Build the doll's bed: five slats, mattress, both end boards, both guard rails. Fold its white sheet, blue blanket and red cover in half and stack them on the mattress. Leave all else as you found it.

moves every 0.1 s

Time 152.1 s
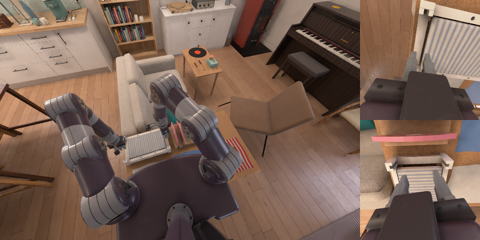C559 R470699344500600500547500412055e486576326 L398709321500600500595500530017e404583310

R502491497499482500500 L501491498500500500503
R502492497500482500500 L502492498
R503492496500482500496 L502493497500500500504
R503493496500482500500 L501493497
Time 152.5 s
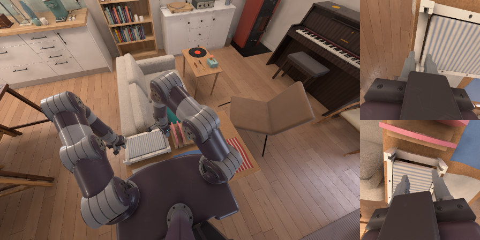C559 R471696343500600500569500428051e487573325 L398706320500600500595500530024e404580310

R503493496500483501500 L501492497
R503494495500483501500 L502492497
R504494495500483500496 L502493496500500500504
R503495495500483500500 L502493496
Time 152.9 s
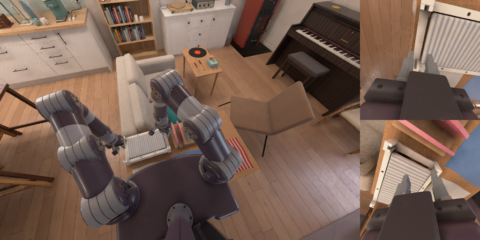C559 R471693341499600500585501448047e487570324 L398703319500600500595500530028e404577308

R503496495500483500500 L502493496
R503496496500482500500 L502493495
R503496496500482500496 L502493495500500500503
R503497496500483500500 L502493495
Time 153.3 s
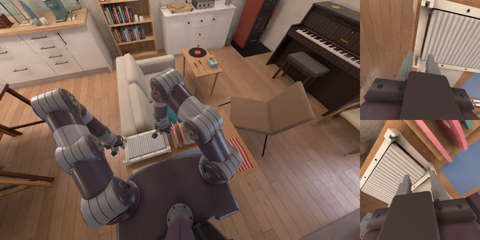C559 R472692339499600500595501469043e488569322 L398701317500600500595500530031e405574307

R503497496500483500500 L502494495
R503497496500483500500 L502494495
R502497496500483500496 L502494495500500500503
R502497497500482500500 L502493494
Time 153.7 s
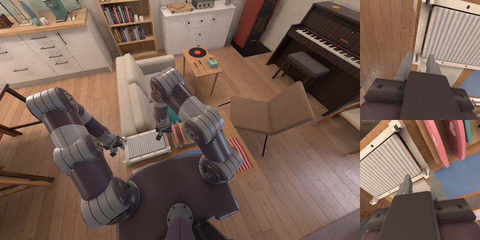C559 R473691338499600500600501498039e488568322 L399698315500600500595500530034e405572306

R503497497500482500500 L502493494
R503497496500483500500 L502494495
R503497496500484500497 L502494495
R502497497500486500500 L502495495
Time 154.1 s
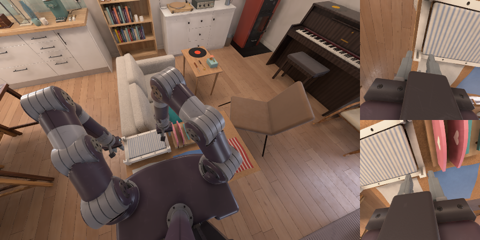C559 R474690337500600500598500521036e489567321 L399696314500600500595500530034e405569304

R502498497500490500500 L502496496500500500503
R502499498499495500500
hold
R501499500500500500500
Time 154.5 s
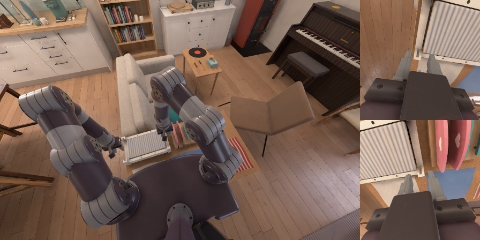C559 R474690336500600500595500530036e489566321 L399695313500600500595500530037e405569304

hold
hold
hold
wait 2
R507500502
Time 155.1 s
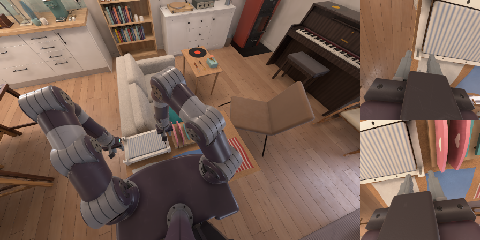C559 R474690337500600500595500530036e489566321 L399695313500600500595500530037e405569304

R513500505500500500497
R520500508
R525500511
R528500513
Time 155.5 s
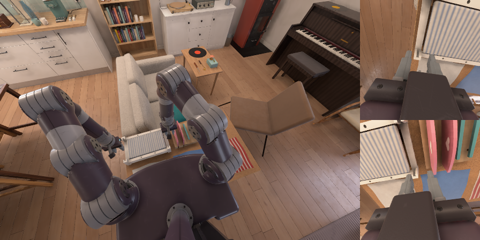C559 R481690340500600500595501530033e494566324 L399695313500600500595500530037e405569304

R528500513
R529501513
R529503514500500500497
R524507513
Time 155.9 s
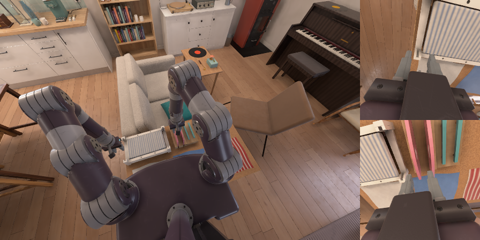C559 R493691346499600499595501530031e502566330 L399695313500600500595500530037e405569304

R518510512 L501499499
R512511509
R508510507
R504506503
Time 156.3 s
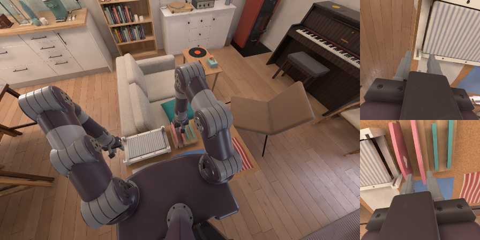C559 R499696350499600499595501530030e506571335 L399695313500600500595500530037e405569303

hold
R501499499
hold
hold
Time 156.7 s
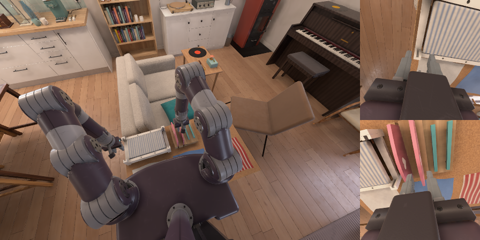C559 R499696351500600500596500530030e506571335 L399695313500600500595500530037e405569304

R495500500
R489500500
R483500500
R479500500
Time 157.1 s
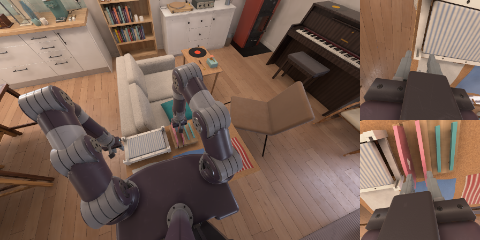C559 R495697351500600500595500530030e503572334 L399695313500600500595500530037e405569304

R479504501
R483509501
R490515502
R496520502
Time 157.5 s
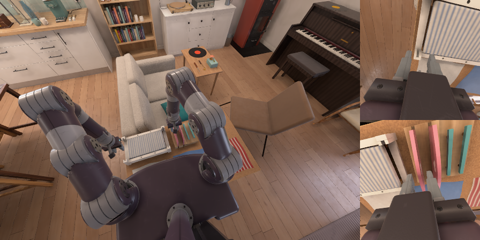C559 R488699352500600500595500530030e498576334 L399695313500600500595500530037e405569304

R499523501
R500523500
R501519499
R501513499
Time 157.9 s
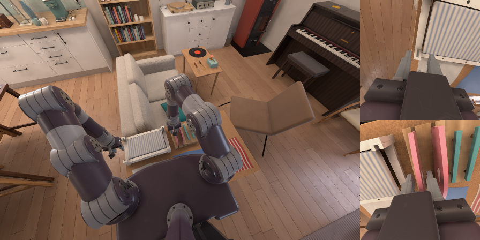C559 R487710352500600499596500530030e496585337 L399695313500600500595500530037e405569303

R501507499
hold
hold
hold
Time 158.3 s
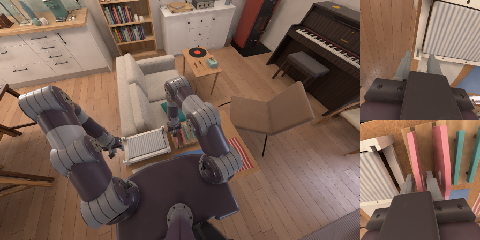C559 R487712352500600500595501530030e496587337 L399695313500600500595500530037e405569304

R501499499500500500470
hold
hold
hold
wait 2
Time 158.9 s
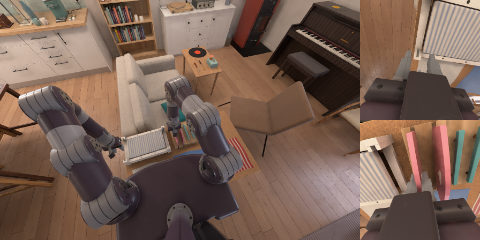C559 R487712352500600500595500530012e496587337 L399695313500600500595500530037e405569304

R501496499
R501493499
R500489500
R500486500
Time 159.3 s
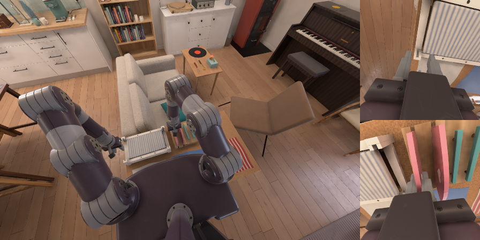C559 R487710352500600500595500530012e496585337 L399695313500600500595500530037e405569303

R501484499
R501484499
R501485500
R501486499
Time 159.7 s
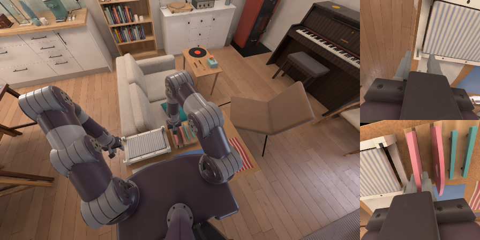C559 R487703352500600500595501530012e497579335 L399695313500600500595500530037e405569304

R501488499
R500491500
R501495499
hold
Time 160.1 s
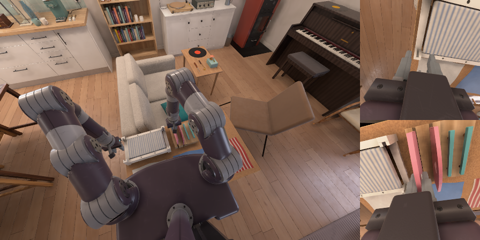C559 R487700352500600500595500530012e498576334 L399695313500600500595500530037e405569304

hold
R500499500
R500498500
R501494499
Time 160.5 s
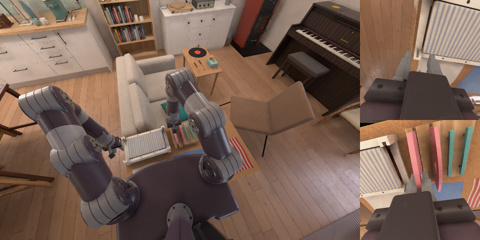C559 R487700352500600500595500530012e498576334 L399695313500600500595500530037e405569304

R501488499
R500481499
R499476498
R497477497
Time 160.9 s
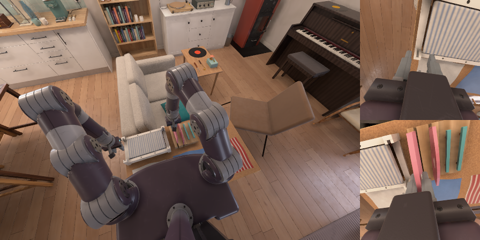C559 R487693352499600500595501530012e499570331 L399695313500600500595500530037e405569304

R494480496
R488486493
R482492491
R479496490
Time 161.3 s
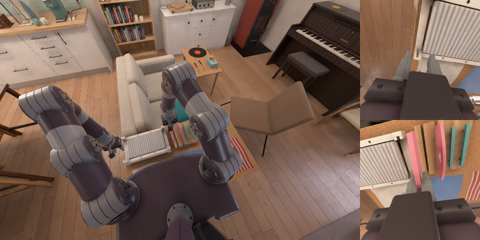C559 R480687349500600500596500530012e497565327 L399695313500600500595500530037e405569304

R478497489
R478498489
R480500490
R487504493
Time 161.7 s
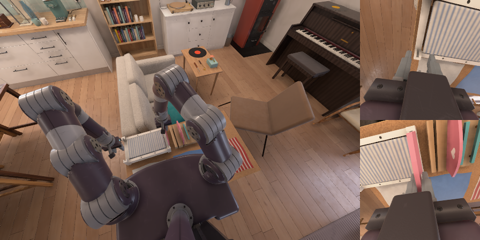C559 R471687345500600500595500530012e491566323 L399695313500600500595500530037e405569304

R493506497
R498505498
hold
hold
hold
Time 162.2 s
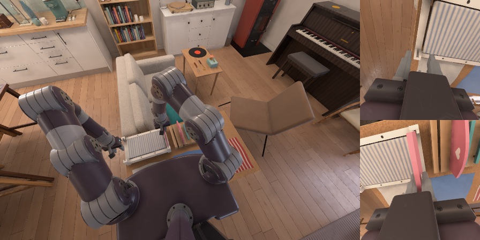C559 R470689344500600499595501530012e489568323 L399695313500600500595500530037e405569304

R501500500
R501502500
R502504500501499500500
R502504500
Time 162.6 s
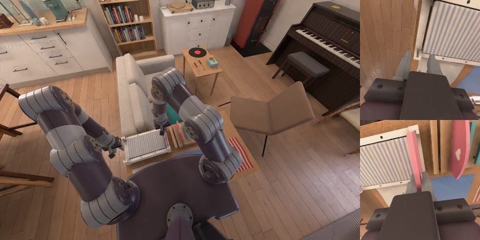C559 R470690345500600500595500530012e489569323 L399695313500600500595500530037e405569304

R501505499
R501505499
R501505499
R501504499
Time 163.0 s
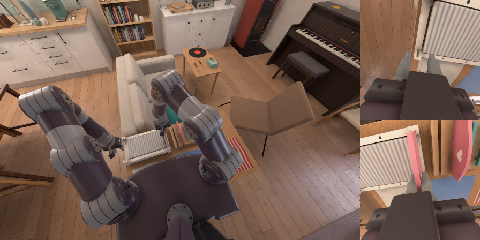C559 R470693345500600500595500531012e488571324 L399695313500600500595500530037e405569304

R501504499
R501505499
R501505499
R501505499
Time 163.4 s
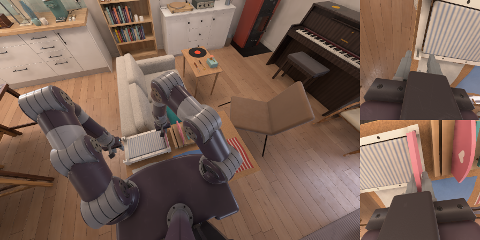C559 R470695345500600500595500531012e487573325 L399695313500600500595500530037e405569304

R501504500
R501504500
R502505499
R502505499
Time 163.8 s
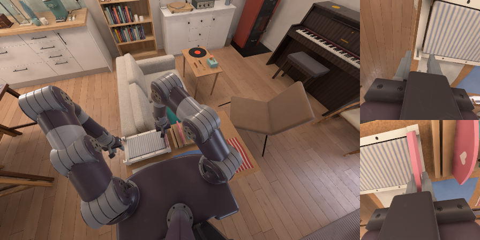C559 R470698345500600500595500531012e487575325 L399695313500600500595500530037e405569304

R501505499
R501504499
R501504499
R501504500
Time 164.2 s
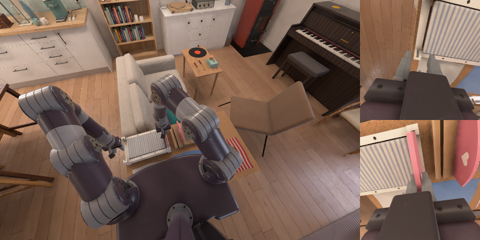C559 R470700345500600500595500531012e486577326 L399695313500600500595500530037e405569304

R501505500
R501505499
R501505499
R501504499
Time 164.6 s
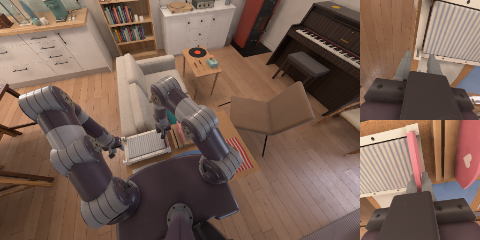C559 R470703345500600500595500531012e486579327 L399695313500600500595500530037e405569304

R501504499
R501505499
R501505500
R501504500
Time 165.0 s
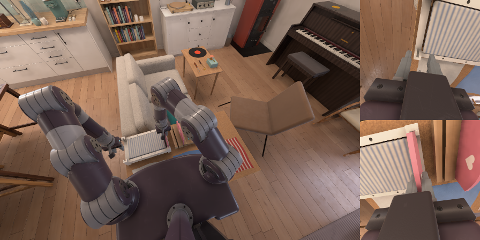C559 R470705345500600500595500531012e485581327 L399695313500600500595500530037e405569304

R501499499
hold
hold
hold
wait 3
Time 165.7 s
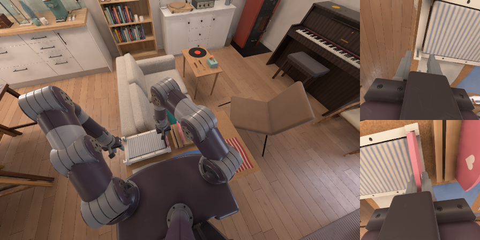C559 R470705345500600500595500530012e485581327 L399695313500600500595500530037e405569304

R501500500
R501502500
R501503499
R501504499
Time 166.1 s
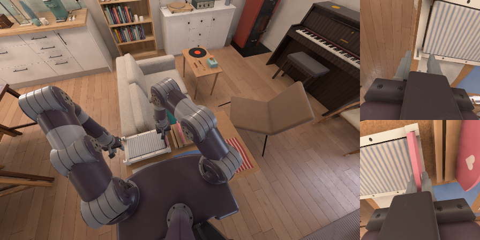C559 R469705345500600500595500530012e485582328 L399695313500600500595500530037e405569304

hold
hold
hold
R501503499
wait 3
R501501499500500500518
R501502499
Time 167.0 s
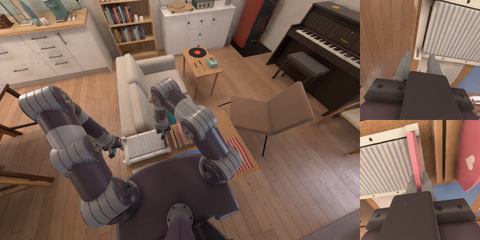C559 R470705345500600500595500530019e485582328 L399695313500600500595500530037e405569304

hold
hold
hold
hold
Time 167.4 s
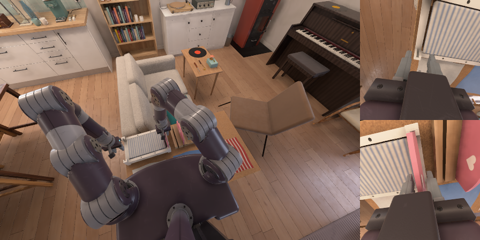C559 R470706345500600500595500530030e485582327 L399695313500600500595500530037e405568304

hold
hold
R501491500 L508494503
R502482500 L516489507500500500497
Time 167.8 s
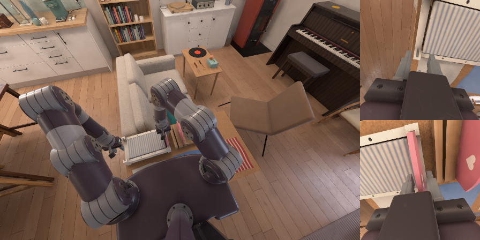C559 R470705345500600500595500530030e485581327 L400695313501600500595500530037e406568304

R502472499 L524483511
R503465499 L530481514
R507466500 L535483516
R513472501 L538489516
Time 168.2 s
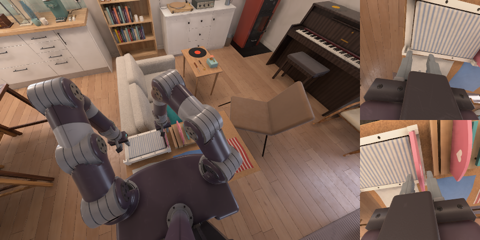C559 R471691345500600500595500530030e489570324 L412688319500600500595500530034e418562306

R522480503 L540494516500500500500
R530487504 L541497515
R535493504 L542498515
R538495503500501500500 L543499515
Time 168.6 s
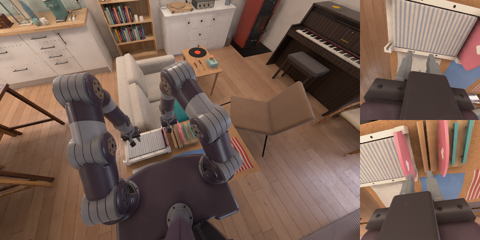C559 R482685346499600500595501530030e497563325 L429686326500600500595500530034e432561309

R540497503 L543499515
R540498504 L542499515500500500497
R539500504 L541499515
R538502504 L541499515
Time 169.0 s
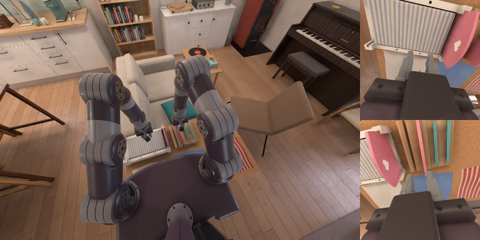C559 R498685348499600500595501530030e508561328 L447686332499600500595501530031e446562311

R538504504 L541499515
R538506504 L541499514
R538507504 L542499514
R538508504 L541500515
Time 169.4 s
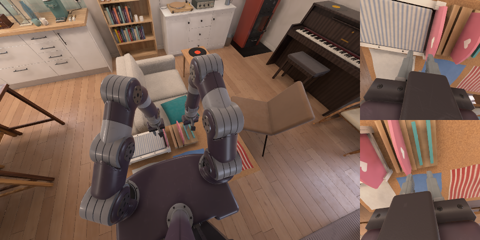C559 R513687350499600500595501530030e519562332 L462686338499600500595501530031e458564311

R538508504 L541501515
R538507504500500500500 L541502514
R538507504 L540506513
R538507504 L538511512
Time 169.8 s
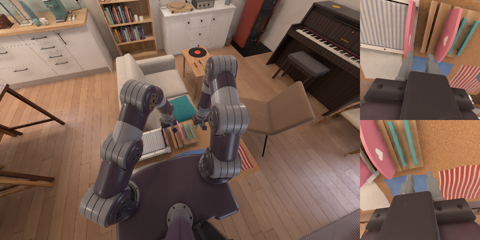C559 R531690352499600500595501530030e531565336 L481687345499600499595501530031e468570311

R538508504 L536516512
R536507504 L534519511
R530506504 L529517508
R521504502 L521512505
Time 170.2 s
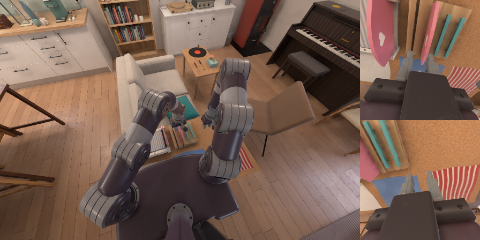C559 R546694354499600500595501530030e543568337 L496694350499600499595501530031e477581313

R511501500 L510506502
hold
R500499499
hold
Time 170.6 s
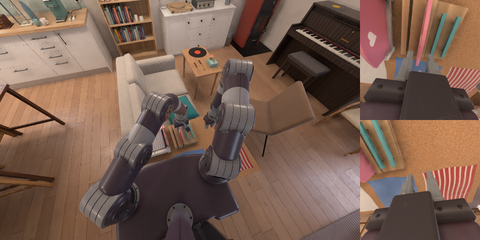C559 R549694355499600500595501530030e545569337 L498696350500600500595500530031e478583313

hold
hold
L500499499
R498499499
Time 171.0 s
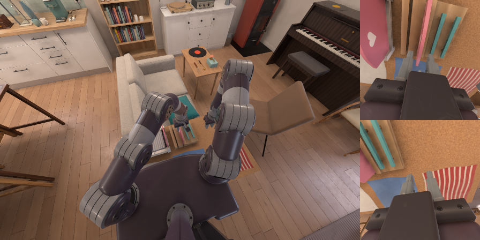C559 R549694355499600500595501530030e545569337 L498696350500600500595500530031e478583313

R497499499 L498499499
hold
hold
hold
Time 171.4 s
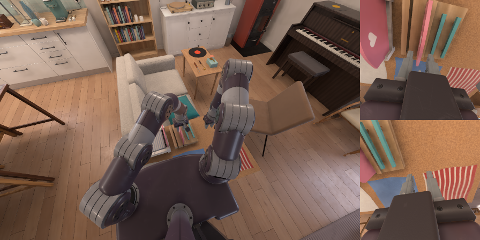C559 R548694355499600500595501530030e545569337 L498696351500600500595500530031e478583313

L499503501
L499507504
L498512507
L498515509
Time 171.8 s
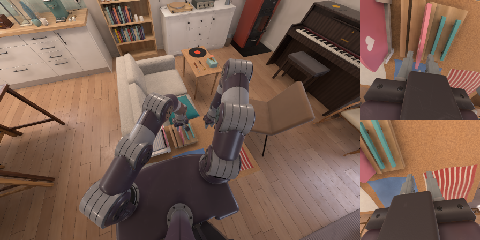C559 R548694355499600500595501530030e545569337 L498698352500600500595500530031e478587314

L498518508
L498518505
L499519502
L499519500
